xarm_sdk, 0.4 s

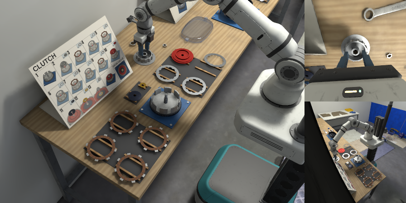R 734 31 49, 0 0 -100, 2 -100 0, 42. Base. Camera 42 1013 1118, 34 -53 -77, -83 -56 2
arm.set_servo_cartesian([734.1, 30.6, 49.1, -179.7, 0.0, 1.0])
arm.set_gripper_position(327)
base.move(0.0, 0.0, 0.0)

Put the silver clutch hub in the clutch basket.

arm.set_servo_cartesian([735.4, 30.3, 40.2, -179.7, 0.0, 1.0])
